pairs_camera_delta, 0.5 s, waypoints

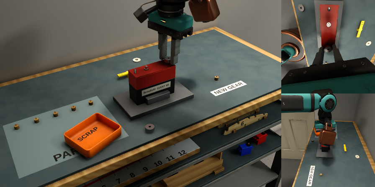R 74 -97 831, 2 83 56, -69 -40 60, 29. Camera 520, -2 -83 -56

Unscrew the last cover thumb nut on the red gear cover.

position x=+0 y=+0 z=+0 rotation rx=-0.3 ry=-6.8 rz=-5.3 grip=-13
